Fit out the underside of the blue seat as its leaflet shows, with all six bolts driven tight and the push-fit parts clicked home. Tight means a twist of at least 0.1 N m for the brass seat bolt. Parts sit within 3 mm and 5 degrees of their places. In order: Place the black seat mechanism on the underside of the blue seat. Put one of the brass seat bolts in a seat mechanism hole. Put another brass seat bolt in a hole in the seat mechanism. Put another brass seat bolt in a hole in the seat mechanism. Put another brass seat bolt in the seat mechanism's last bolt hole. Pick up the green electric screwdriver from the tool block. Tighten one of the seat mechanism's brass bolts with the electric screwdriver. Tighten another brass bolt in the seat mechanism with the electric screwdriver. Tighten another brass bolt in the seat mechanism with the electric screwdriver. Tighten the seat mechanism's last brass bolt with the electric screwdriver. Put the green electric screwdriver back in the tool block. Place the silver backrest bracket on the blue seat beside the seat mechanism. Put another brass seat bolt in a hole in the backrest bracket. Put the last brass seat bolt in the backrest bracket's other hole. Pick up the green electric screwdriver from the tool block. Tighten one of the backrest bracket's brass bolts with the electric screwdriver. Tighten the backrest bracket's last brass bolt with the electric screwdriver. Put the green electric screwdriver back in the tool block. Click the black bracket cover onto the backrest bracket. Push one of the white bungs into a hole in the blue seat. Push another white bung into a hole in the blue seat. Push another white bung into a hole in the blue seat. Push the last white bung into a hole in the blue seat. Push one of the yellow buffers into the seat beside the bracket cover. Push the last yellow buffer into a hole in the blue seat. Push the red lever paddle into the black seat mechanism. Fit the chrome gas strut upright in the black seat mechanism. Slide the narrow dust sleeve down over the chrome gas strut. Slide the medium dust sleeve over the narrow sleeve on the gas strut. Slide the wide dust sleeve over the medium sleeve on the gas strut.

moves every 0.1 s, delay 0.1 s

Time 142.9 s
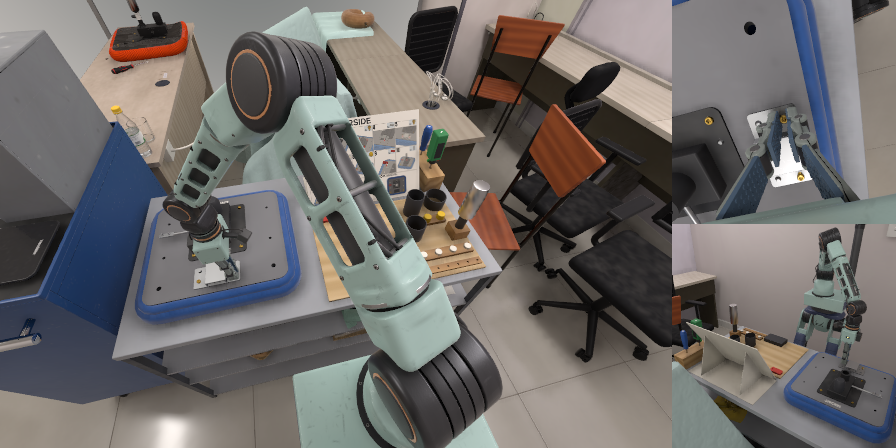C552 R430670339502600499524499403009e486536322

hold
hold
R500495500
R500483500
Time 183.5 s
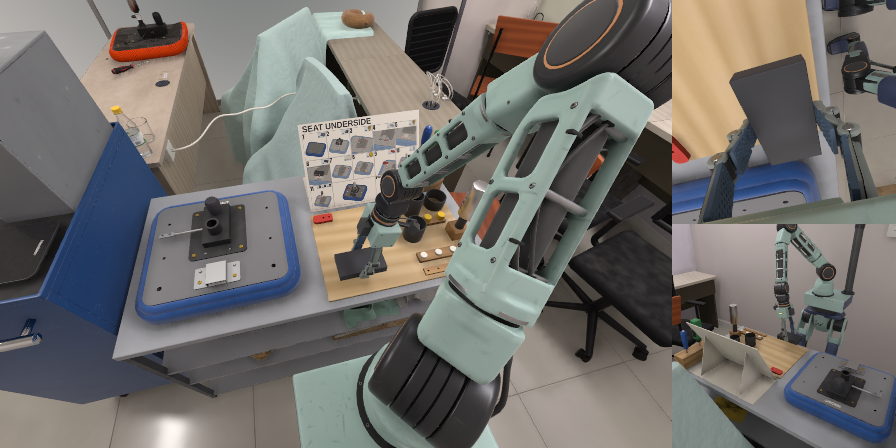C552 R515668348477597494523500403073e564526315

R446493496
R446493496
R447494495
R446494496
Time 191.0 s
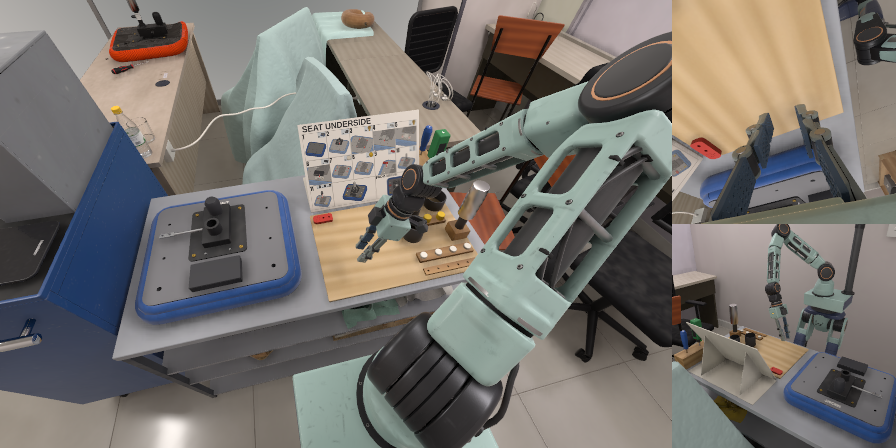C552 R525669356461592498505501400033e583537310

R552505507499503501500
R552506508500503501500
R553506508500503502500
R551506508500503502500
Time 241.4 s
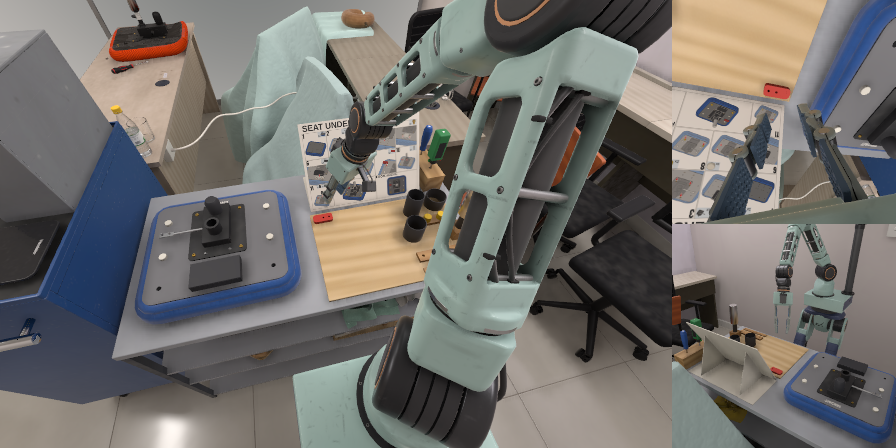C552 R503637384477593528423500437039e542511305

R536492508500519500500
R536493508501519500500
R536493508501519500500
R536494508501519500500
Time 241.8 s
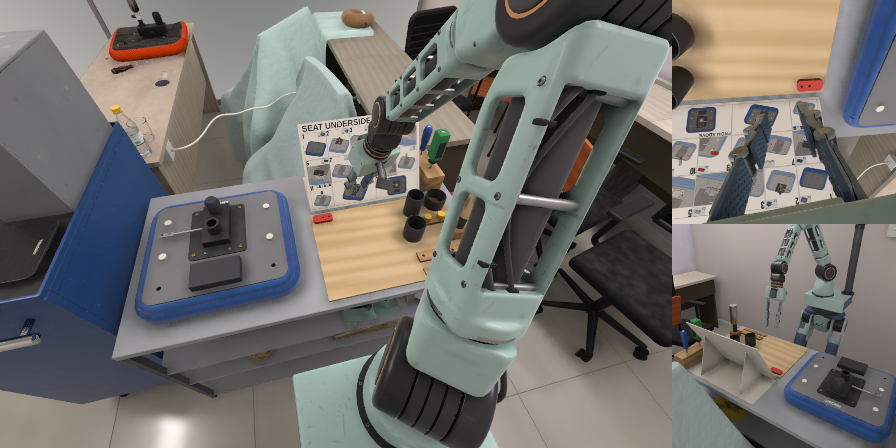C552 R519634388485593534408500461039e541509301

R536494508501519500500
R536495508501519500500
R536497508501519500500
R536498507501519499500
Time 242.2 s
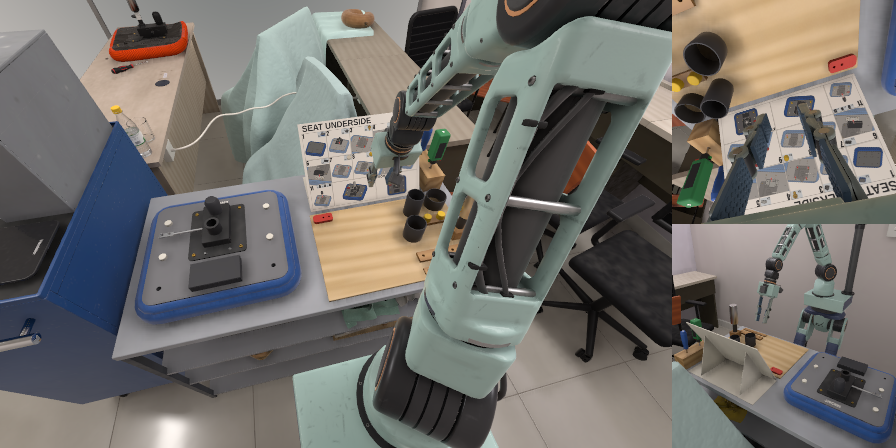C552 R534632392495592538401499489039e540508300

R537499507501519499500
R536500508501519500500
R537502508501520500500
R536504508500519499500
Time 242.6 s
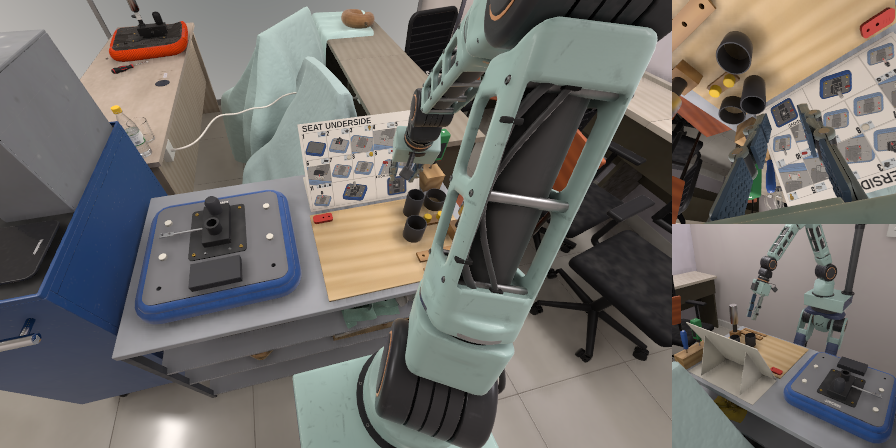C552 R550632395506592539402499518039e538509303

R535506507501519499500
R535509507501519499500
R536512507501519499500
R534516507501519499500
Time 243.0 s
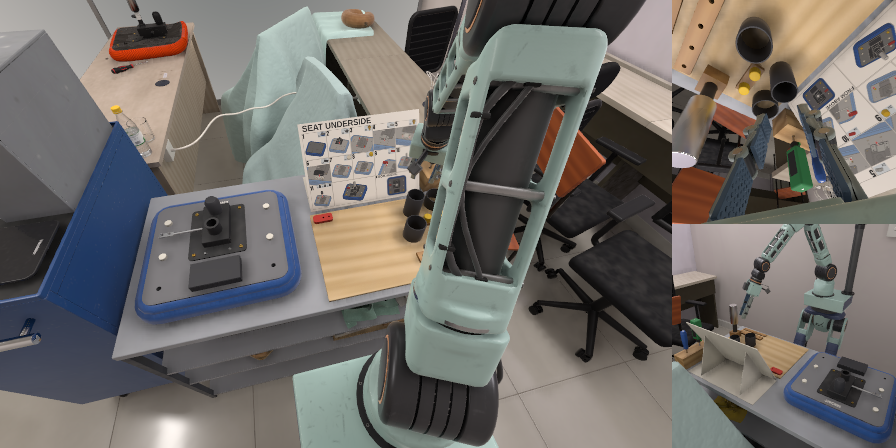C552 R566635398517592536411499545039e536513311

R532519507501519499500
R528521506501519499500e494520525
R526526505501519499500e492523527
R522529504501519498500e489526529
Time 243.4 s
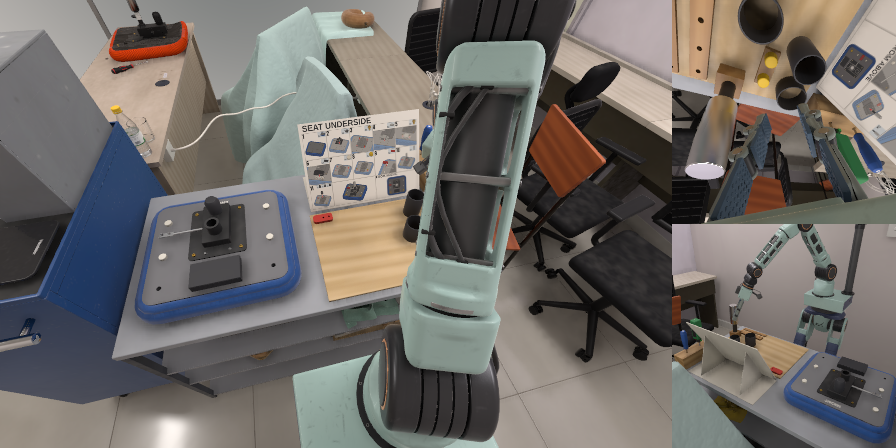C552 R579643401528591530427499569039e534522322

R518532504501519498500e487529530
R514533503501519499500e485531529
R511534501500519499500e485534527
R508536501500519499500e485537526
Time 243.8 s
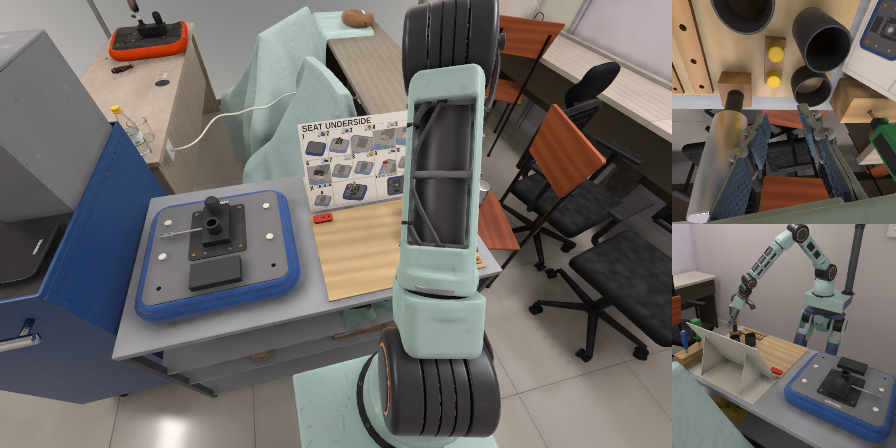C552 R587658402536591521451500587039e528536334

R505535501501518499500
R503531500501516499500
R501522500501511499500
R500511499500506499500
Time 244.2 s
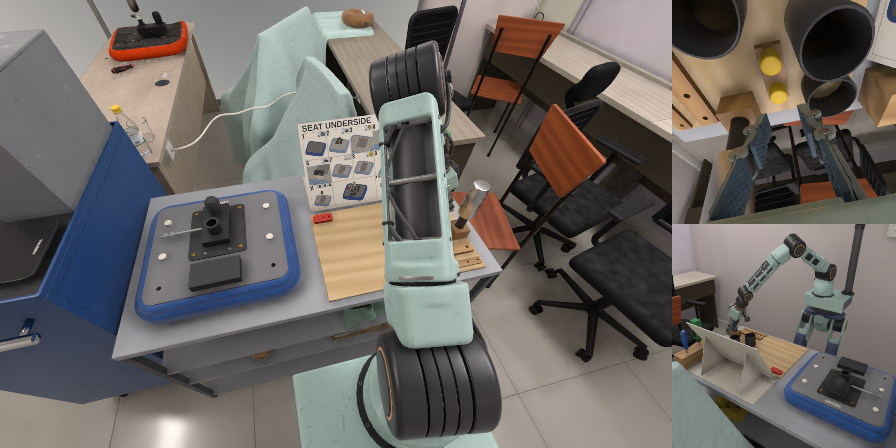C552 R589672403542590511474500597039e523549342

hold
R500500500
hold
R500504500
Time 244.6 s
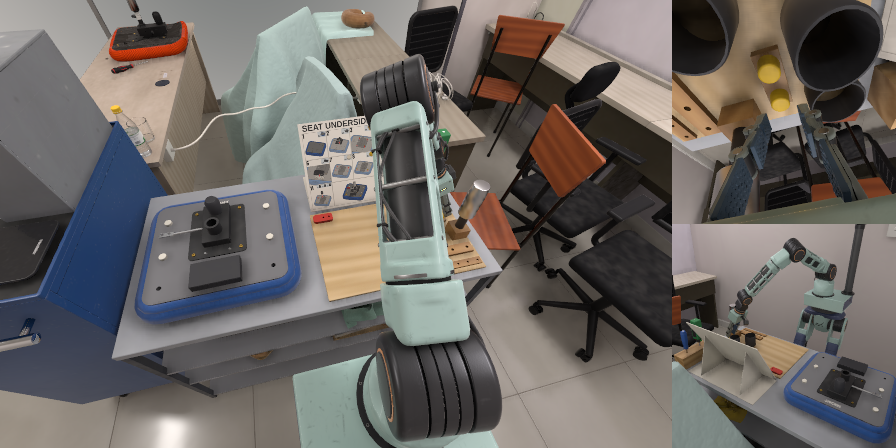C552 R589673403543590510477500597039e523550343

R500511499
R501517499
R501516500
R500512500
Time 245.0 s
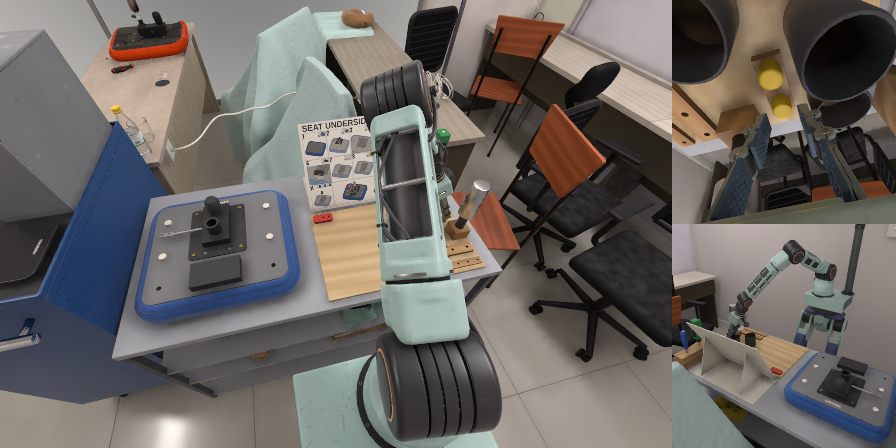C552 R589678402543590510477500597039e523554345

hold
hold
hold
R500500500500500500478
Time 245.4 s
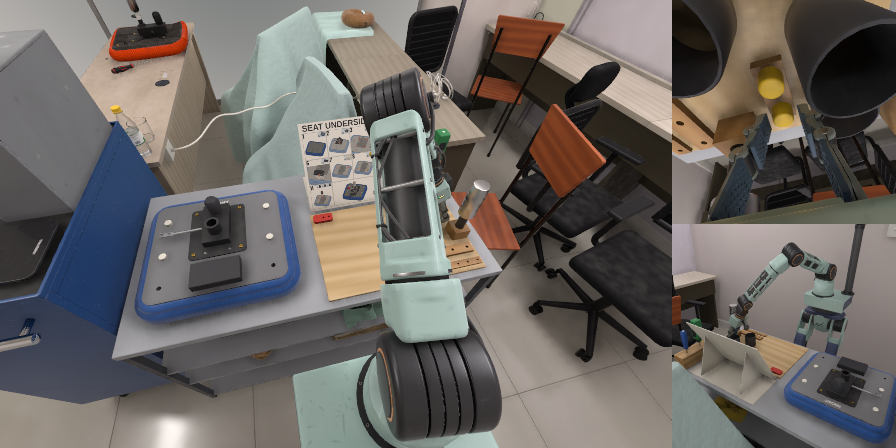C552 R589680402543590510477500597039e523555345

hold
hold
hold
hold
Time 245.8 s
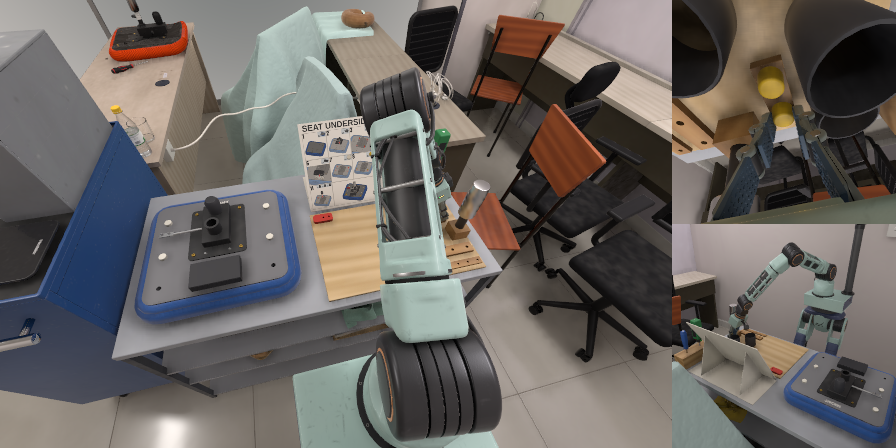C552 R589680402543590510477500597025e523555345

hold
R500497500
R500490500
R500483500
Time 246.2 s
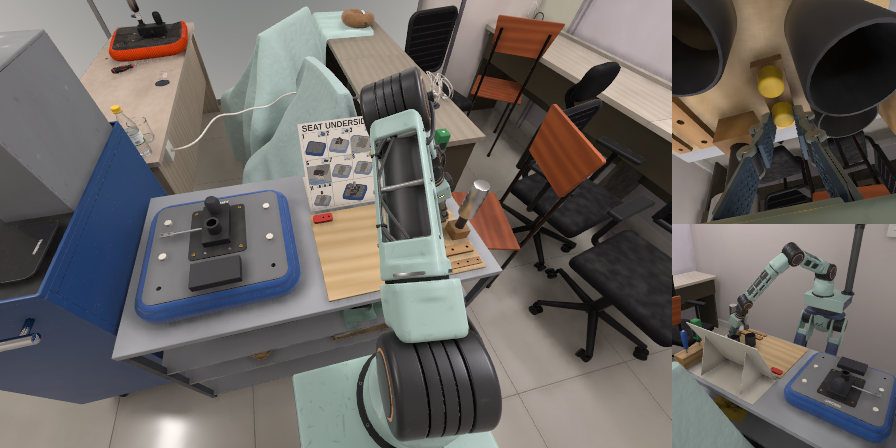C552 R589679402543590510477500597025e523554344

R500479500
R500482499
R500490500
hold
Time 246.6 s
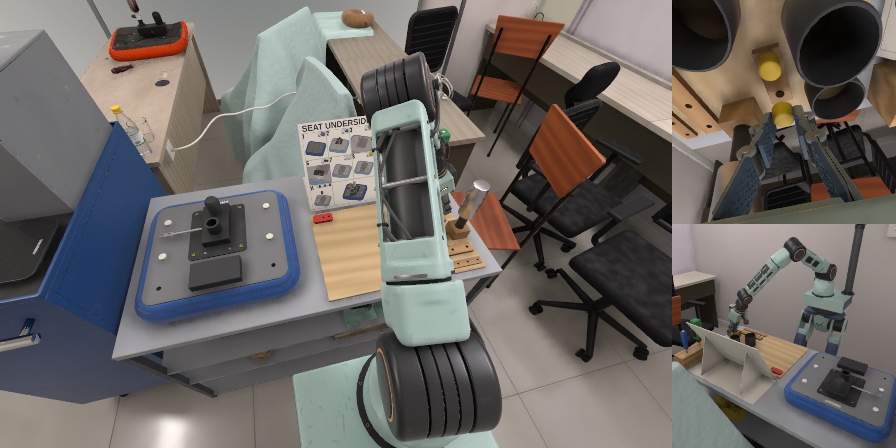C552 R589671402543590510477500597025e523549342

hold
hold
R494489497500498500500
R485478494500496500500
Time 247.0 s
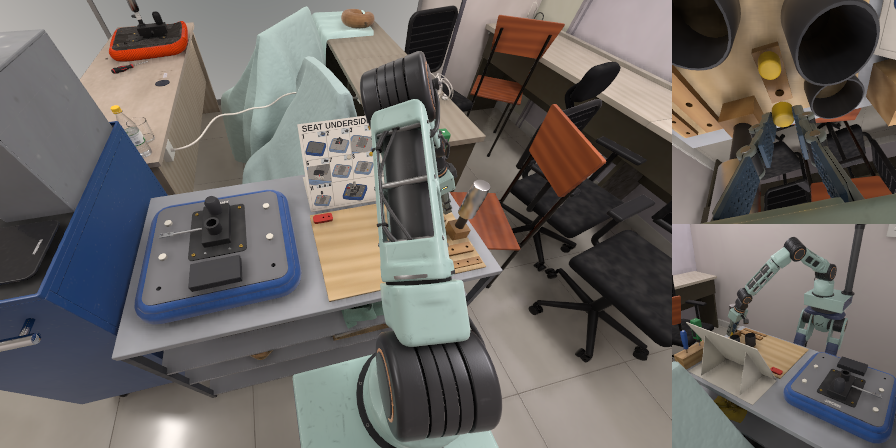C552 R588670402543590510476500597025e522547341

R471475488500494500500
R460480484500492500500
R452485481499492500500
R451489480499492500500
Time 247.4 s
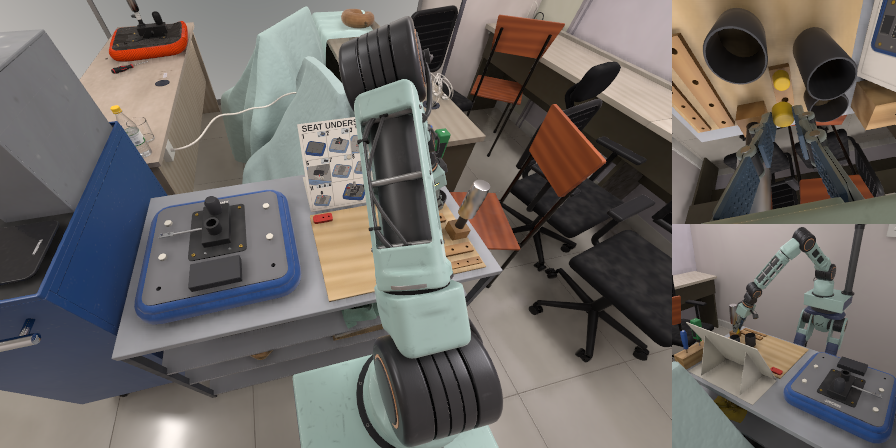C552 R572661396541590516465499594025e512535332

R451494480499492500500
R450496480499492501500
R451497480499492501500
R451498480499492500500
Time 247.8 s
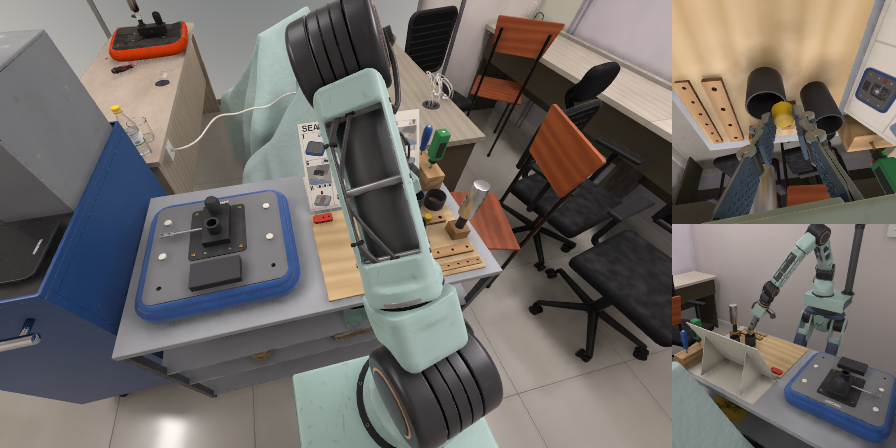C552 R551658387538590520454499589025e499528322

R451499480499493500500
R450499480500493500500
R450500480500492500500
R450501480499492500500
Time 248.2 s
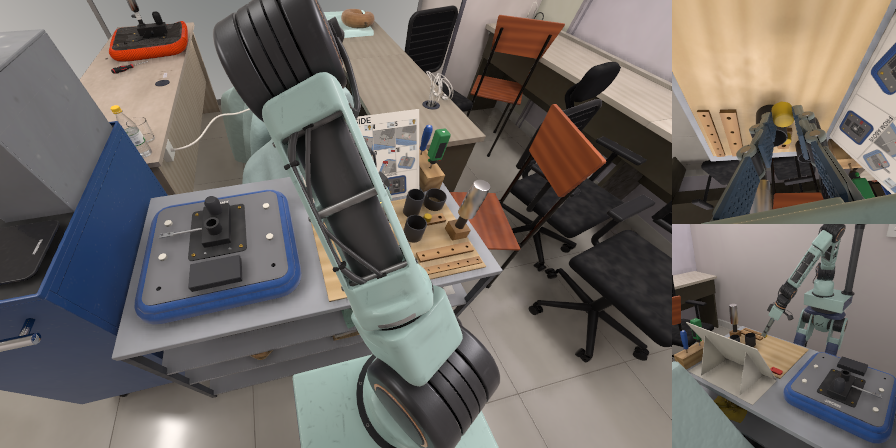C552 R530658378536590525444500583025e486525311

R451502480499492500500
R451502480500492501500e481496474
R450502479500492501500e483496474
R449502479499492500500
